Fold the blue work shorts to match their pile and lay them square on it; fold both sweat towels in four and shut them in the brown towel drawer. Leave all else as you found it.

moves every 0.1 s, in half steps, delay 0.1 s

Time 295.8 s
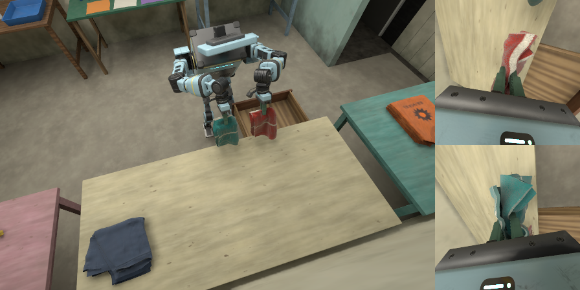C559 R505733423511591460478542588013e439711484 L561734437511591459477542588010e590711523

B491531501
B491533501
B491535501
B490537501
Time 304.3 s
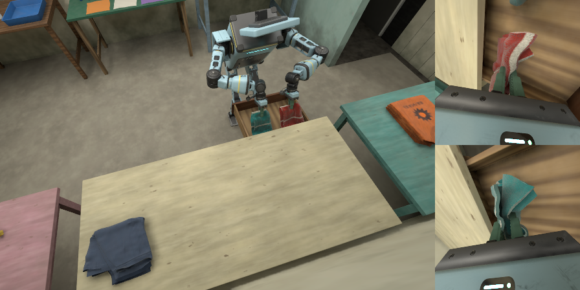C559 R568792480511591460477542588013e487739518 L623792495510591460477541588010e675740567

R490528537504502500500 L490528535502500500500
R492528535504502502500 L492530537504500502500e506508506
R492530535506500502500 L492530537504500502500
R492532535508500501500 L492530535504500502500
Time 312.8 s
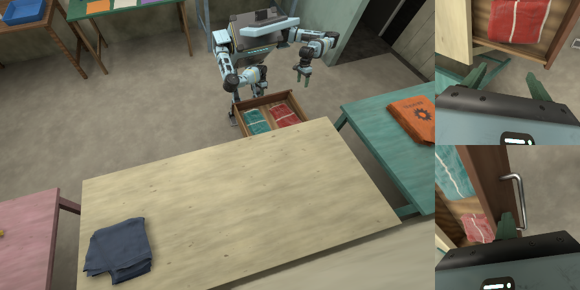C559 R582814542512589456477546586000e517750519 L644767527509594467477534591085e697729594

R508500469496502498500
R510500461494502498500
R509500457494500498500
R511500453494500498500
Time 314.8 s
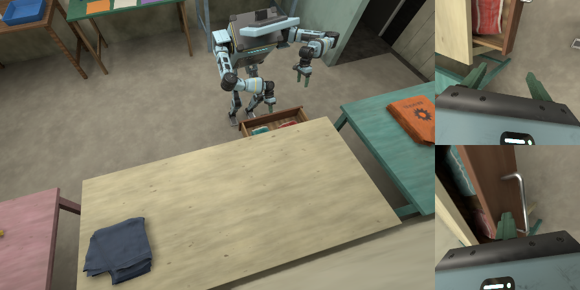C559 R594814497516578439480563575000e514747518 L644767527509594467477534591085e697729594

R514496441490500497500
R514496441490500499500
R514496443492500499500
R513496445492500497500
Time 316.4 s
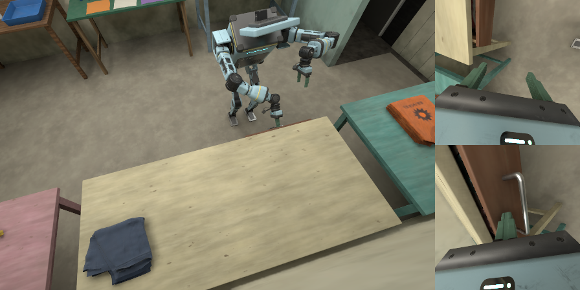C559 R602814465519567429483574565000e522750520 L644767527509594467477534591085e697729594

R505494482
hold
hold
hold
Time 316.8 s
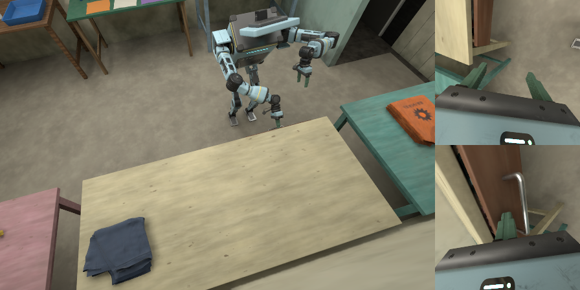C559 R602814463519567428483574565000e523751520 L644767527509594467477534591085e697729594

R501492490496500498500
R503492484494500498500
R503490480
R503490480494500498500
R503490480
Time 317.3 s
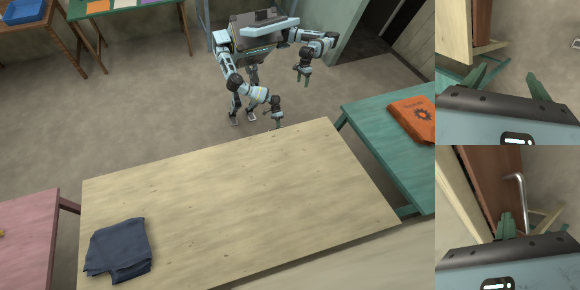C559 R603814462519566427483575564000e523751520 L644767527509594467477534591085e697729594

R503490480
R503490480494500498500
R503490482
R503490482
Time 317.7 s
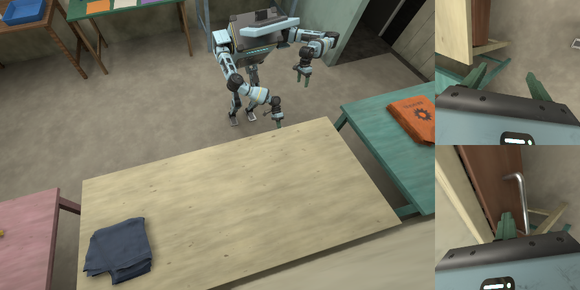C559 R603814460520565427484576563000e524751521 L644767527509594467477534591085e697729594

R503490482
R503490480
R503490480494500498500
R501488482
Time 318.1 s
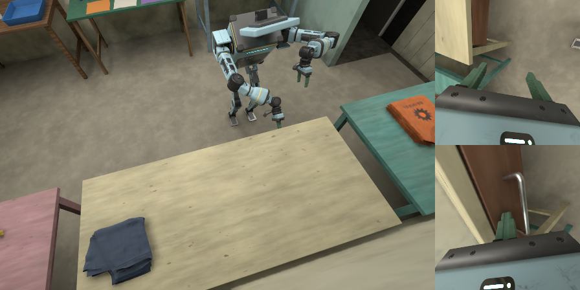C559 R604814458520565426484576563000e525752521 L644767527509594467477534591085e697729594

R501488482
R503488480
R503488480494502498500
R503488480
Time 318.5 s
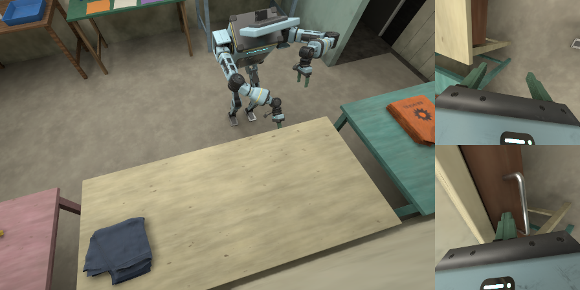C559 R604814456520564426484577562000e526752521 L644767527509594467477534591085e697729594

R503488480494500500500
R503488478
R500502498500500500500
hold
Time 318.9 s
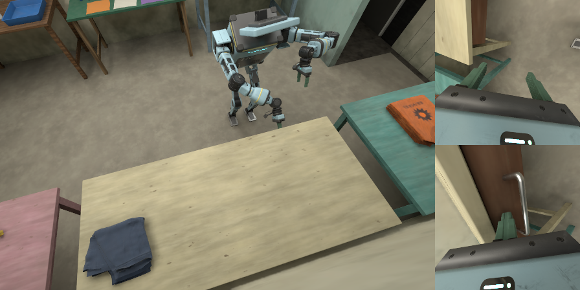C559 R604814456519565426484576563000e527752522 L644767527509594467477534591085e697729594

hold
hold
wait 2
R502500502
R500496506
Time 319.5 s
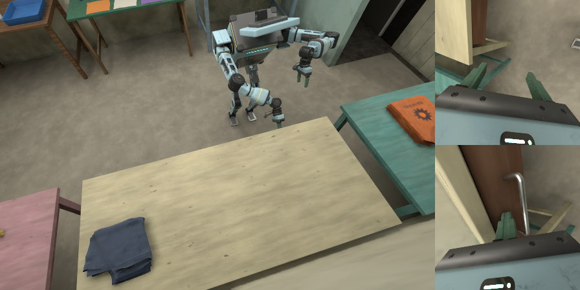C559 R604815456519564426484577562000e526753522 L644767527509594467477534591085e697729594

R499492514502500500500
R495486522
R492482531502500502500
R488478535502500502500
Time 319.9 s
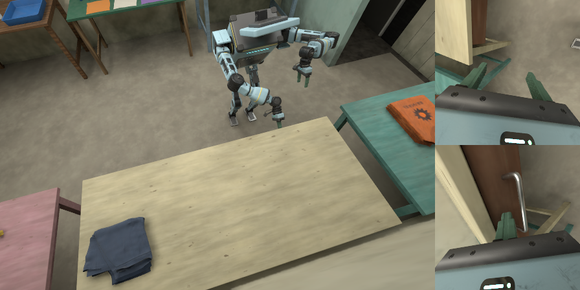C559 R604812460519565427484576563000e524750520 L644767527509594467477534591085e697729594

R486472539504500502500
R481466543506500502511
R477464546510500503500
R473460544512500503515
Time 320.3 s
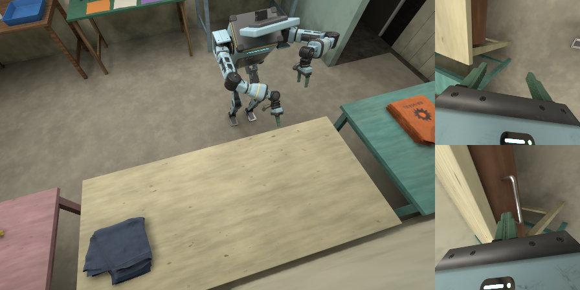C559 R600806469519568429483573566011e517744518 L644767527509594467477534591085e697729594

R467458542514500503500
R462458538514500503510e462460494
R462456536514500503500e464456498
R460458537514500505510e464462500
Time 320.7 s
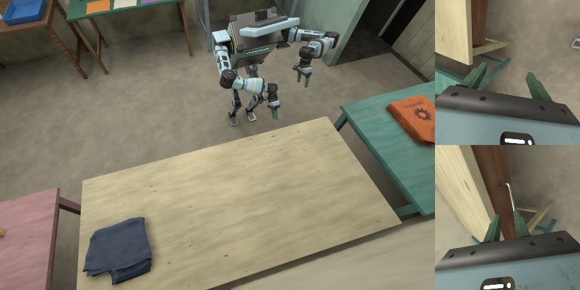C559 R594798477517574435481567572031e510738517 L644767527509594467477534591085e697729594

R460458533514500505500
R456464533514502503509
R456458529512502503500
R456462529512500503508
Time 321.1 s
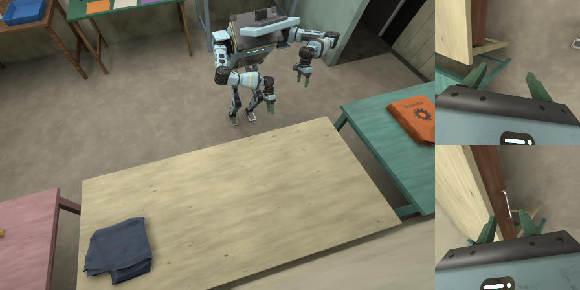C559 R585789484515581443480559578050e501731517 L644767527509594467477534591085e697729594

R454464527512500503500
R449466525512500503509
R447464521512500503500
R445466519512500503508
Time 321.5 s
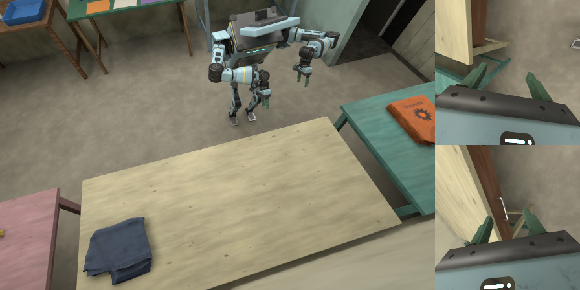C559 R573780491513586451478550584067e488725519 L644767527509594467477534591085e697729594

R445466519512500503500
R447470517512500503505
R453472513510500503500
R457478511508500503504
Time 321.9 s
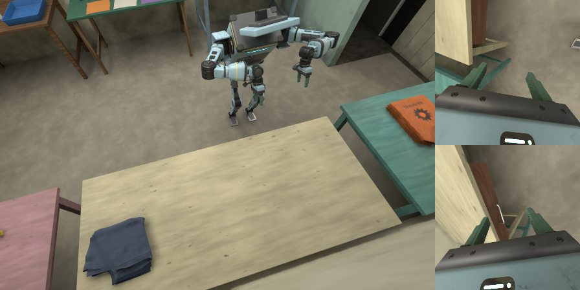C559 R561773495511590459477543588080e478722523 L644767527509594467477534591085e697729594

R464482506506502502500
R472486504506502502500e479488511
R482492503504500502500
R488496503
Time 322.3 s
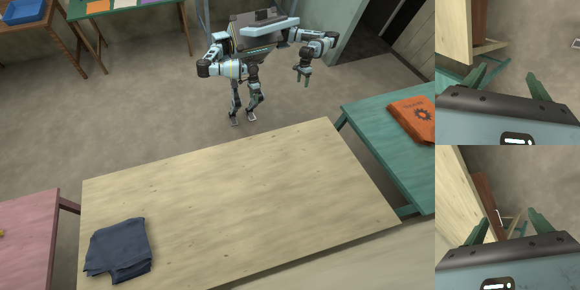C559 R555769496510592463477538589084e473721524 L644767527509594467477534591085e697729594

hold
hold
hold
hold
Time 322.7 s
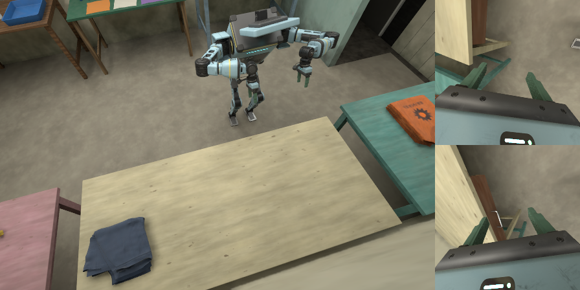C559 R553769497510593463477538590084e472720525 L644767527509594467477534591085e697729594

hold
hold
hold
hold
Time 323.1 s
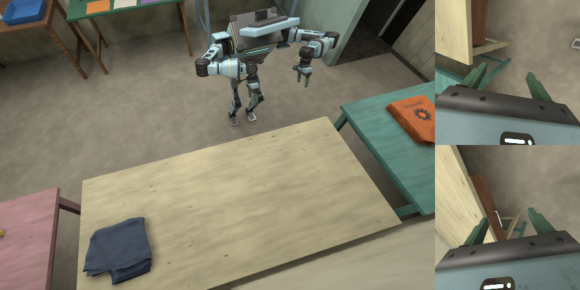C559 R553769496510593463477538590084e472720525 L644767527509594467477534591085e697729594

hold
hold
hold
hold
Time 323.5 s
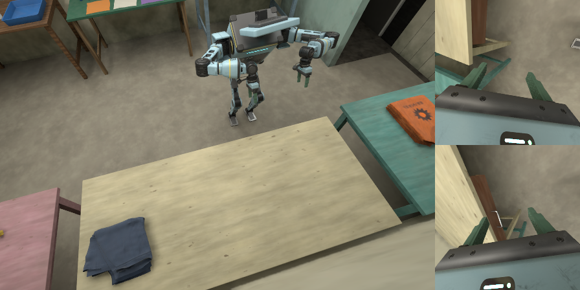C559 R553769496510593463477538590084e472720525 L644767527509594467477534591085e697729594

done
